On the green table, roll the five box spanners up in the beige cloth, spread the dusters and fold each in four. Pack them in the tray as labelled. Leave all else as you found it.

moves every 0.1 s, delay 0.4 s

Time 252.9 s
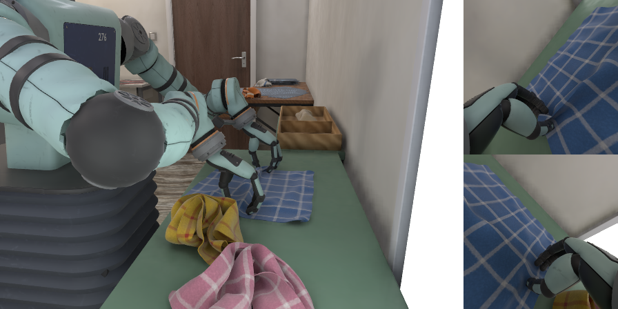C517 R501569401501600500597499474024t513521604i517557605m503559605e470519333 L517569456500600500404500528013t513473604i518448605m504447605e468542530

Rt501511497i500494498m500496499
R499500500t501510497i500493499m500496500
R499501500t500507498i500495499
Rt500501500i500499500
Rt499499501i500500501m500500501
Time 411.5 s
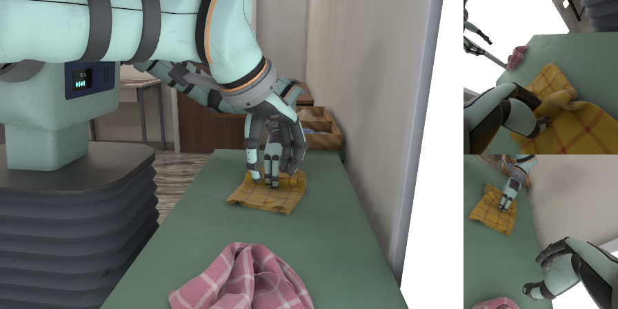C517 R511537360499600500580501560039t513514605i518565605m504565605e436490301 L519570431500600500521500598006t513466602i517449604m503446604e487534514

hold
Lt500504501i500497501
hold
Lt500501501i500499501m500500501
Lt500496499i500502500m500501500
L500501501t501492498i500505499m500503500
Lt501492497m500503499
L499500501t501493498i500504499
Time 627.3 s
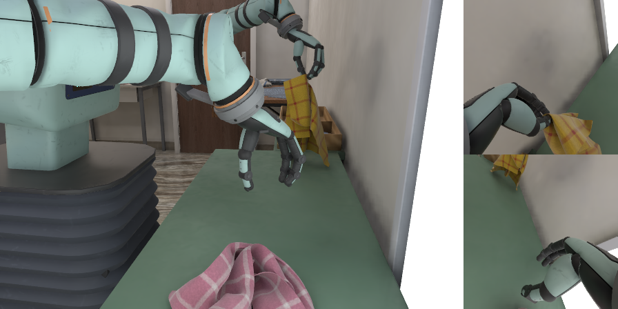C517 R510542365499600499591501541046t513510604i518569605m503569605e439493302 L541516464493598483409500540000t513465602i517454604m503454603e482483544

R498497491500506500500 L490513477
R498497492500506500500 L490515478
R498497492499506500500 L490515478
R497497493499505500500 L490515478
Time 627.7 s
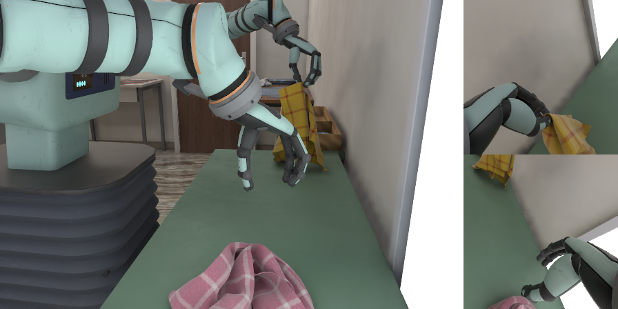C517 R510540359500600500594500533046t513510604i518569605m503569605e434490300 L537521453492598481409500541000t513465602i517454604m503454603e487485539

R497497493500505500500 L489516478
R498497492500506500500 L489515478
R498497493500506500500 L490515479
R498498495500504500500 L491516480
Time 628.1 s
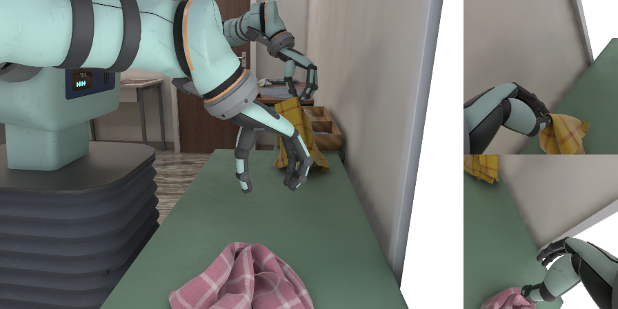C517 R509540355500600500597500525046t513510604i518569605m503569605e432488300 L533528443492598481409500541000t513465602i517454604m503454603e492490533

R499499498500503500500 L491518482
R499498499500503500500 L491518482
R499498499500503500500 L491518482
R499498499500503499500 L491518483
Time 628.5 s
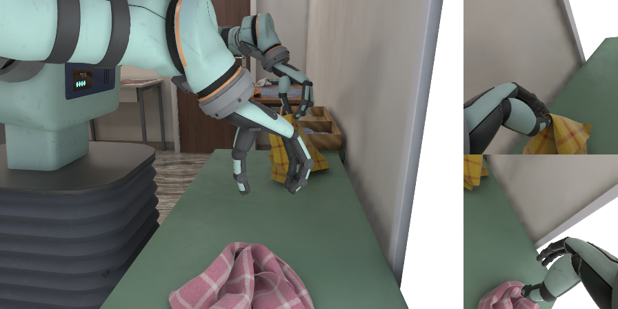C517 R509539353500600500598500518046t513510604i518569605m503569605e430487299 L529535434492598481409500541000t513465602i517454604m503454603e496495526

R498499500500502499500 L491518483
R498499500500502500500 L491518482
R499498500500503500500 L491517483
R499498500 L492515486
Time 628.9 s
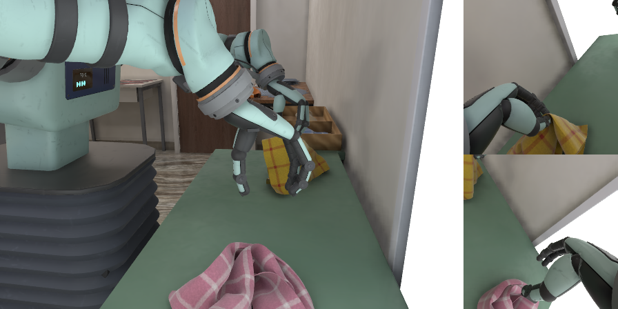C517 R509539352500600500599500514046t513510604i518569605m503569605e430487299 L526544426492598481409500541000t513465602i517454604m503454603e499502519

L493513488501500499500
L493512488
L494512488501500499500
L494512489501500499500
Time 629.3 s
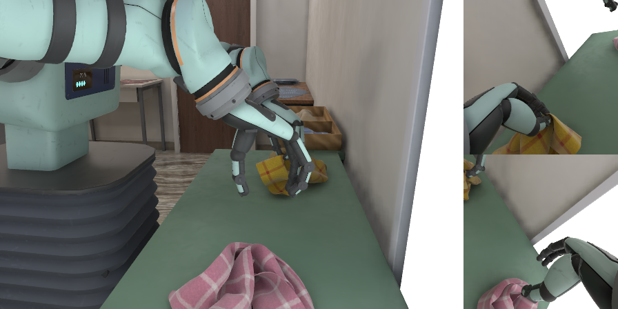C517 R509539351500600501599500510046t513510604i518569605m503569605e430487299 L522552418492598481409500541000t513465602i517454604m503454603e500508511

L494511490501500500500
L496506494
hold
L499499501500500499500
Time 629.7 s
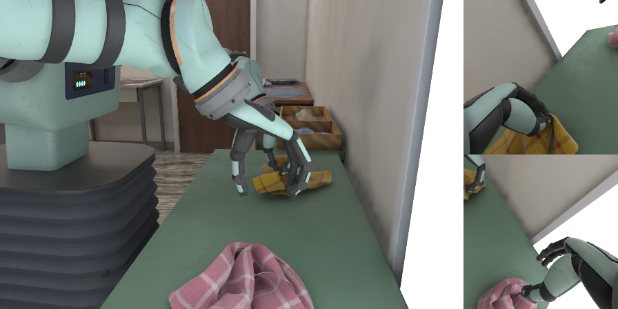C517 R509539351500600500599500510046t513510604i518569605m503569605e430487299 L520558413493598483409500541000t513465602i517454604m503454603e501513505

hold
L499498501
hold
hold
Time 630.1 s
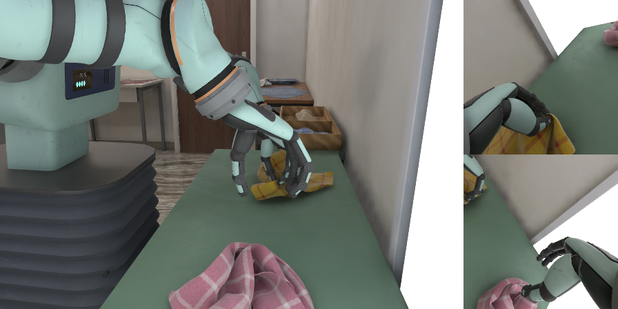C517 R509539351500600501599500510046t513510604i518569605m503569605e430487299 L519560411493598484409500541000t513465602i517454604m503454603e501514503

hold
R500498502 L499498502
hold
hold
hold
